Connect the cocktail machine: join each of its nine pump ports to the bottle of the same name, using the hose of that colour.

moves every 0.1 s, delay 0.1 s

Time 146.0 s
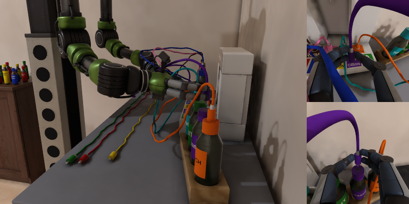C516 R532533396592510463464492407011t500485645i512513646m488514647e429507471 L530553488580542457456494411010t500499644i512472646m488471647e437507588

L492495507500498509500
R499499500 L494496506500498507500
hold
hold
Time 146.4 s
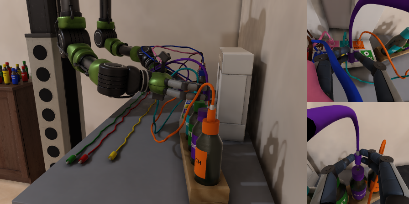C516 R532533396592510463464492407011t500485645i512513646m488514647e429507471 L528552490575552459459489410010t500499644i512472646m488471647e435507590

hold
hold
hold
L492500503497500504500
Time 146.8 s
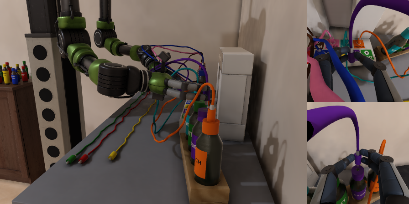C516 R532533396592510463464492407011t500485645i512513646m488514647e429507471 L527551490575553460460488409010t500499644i512472646m488471647e435507590

L486501507494500507500
L478502511490500512500
L473503514488500514500
L469503515486500517500
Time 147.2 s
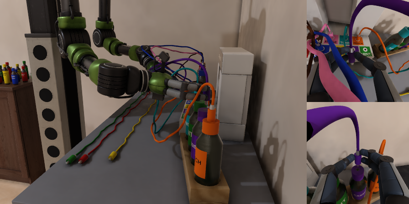C516 R532533396592510463464492407011t500485645i512513646m488514647e429507471 L523552492570556456461479410010t500499644i512472646m488471647e433506592

L466504516486500519500
L465504516486499520500
L465503516486498520500
L466504516488498519500
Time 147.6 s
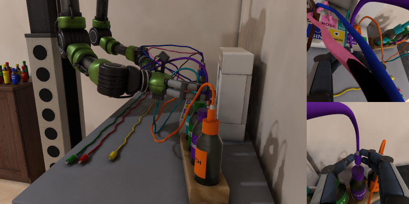C516 R532533396592510463464492407011t500485645i512513646m488514647e429507471 L513554497559562448467459415010t500499644i512472646m488471647e426504597

L469503514489498518500
L475502512492498515500
L480502509494499512500
L487501506
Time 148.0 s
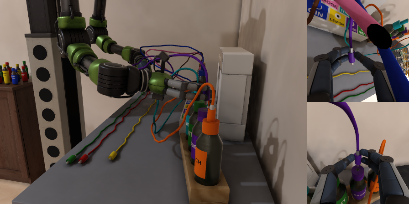C516 R532533396592510463464492407011t500485645i512513646m488514647e429507471 L505555500549565442477446419010t500499644i512472646m488471647e420502602

hold
L497500501499500501500
hold
L499500501
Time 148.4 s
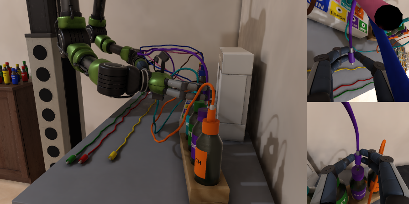C516 R532533396592510463464492407011t500485645i512513646m488514647e429507471 L502555501545566440481442421010t500499644i512472646m488471647e419501603

hold
hold
hold
hold
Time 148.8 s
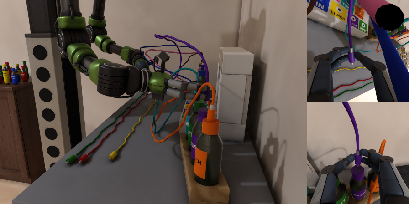C516 R532533396592510463464492407011t500485645i512513646m488514647e429507471 L502555502545566440481442421010t500499644i512472646m488471647e418501603

L496505502499498502500
L492511504498497505500
L487517506497495508500
L483519508496495509500
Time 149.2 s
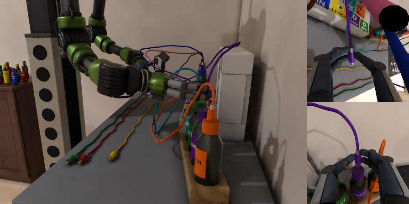C516 R532533396592510463464492407011t500485645i512513646m488514647e429507471 L500557502545567440484440421010t500499644i512472646m488471647e418501604

L479518510496495509500
L476516512497496508500
L475512513498498506500
L476509513500499505500
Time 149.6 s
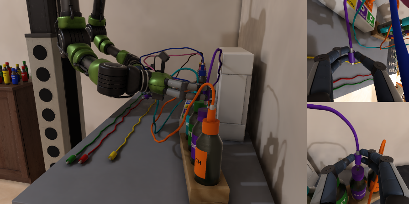C516 R532533396592510463464492407011t500485645i512513646m488514647e429507471 L494562505541568440493436423010t500499644i512472646m488471647e417500607

L480506511500500504500
L484503509
L490501506
L494500503
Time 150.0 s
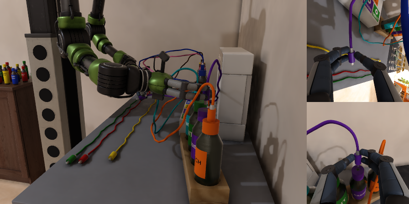C516 R532533396592510463464492407011t500485645i512513646m488514647e429507471 L489564508539570440496436423010t500499644i512472646m488471647e415498611

hold
hold
hold
hold
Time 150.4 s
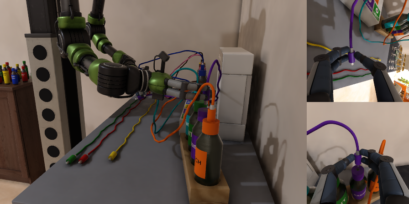C516 R532533396592510463464492407011t500485645i512513646m488514647e429507471 L487565508538570440496436423010t500499644i512472646m488471647e415497612

hold
hold
hold
hold
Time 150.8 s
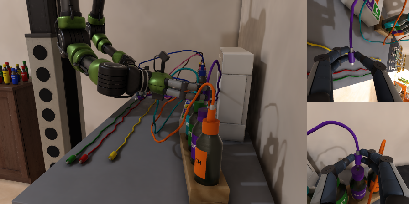C516 R532533396592510463464492407011t500485645i512513646m488514647e429507471 L487565508538570440496436423010t500499644i512472646m488471647e415497612

hold
hold
hold
hold
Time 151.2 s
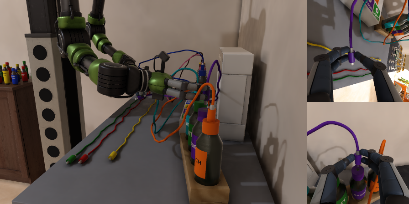C516 R532533396592510463464492407011t500485645i512513646m488514647e429507471 L487565508538570440496436423010t500499644i512472646m488471647e415497612

hold
hold
hold
hold
